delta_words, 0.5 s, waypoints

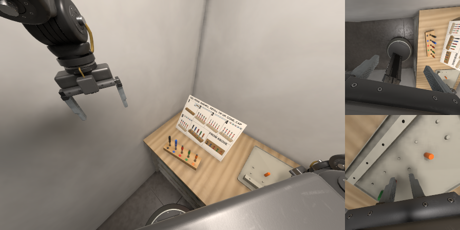R 630 697 153, 0 100 0, -27 0 96, 32. L -208 242 259, 4 100 -8, 88 0 48, 110. Base. Camera 785, 0 72 69, 100 0 0

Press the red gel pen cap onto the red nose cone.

R right 50 down 17 near 26 ccw 3 L away 1 B500500500
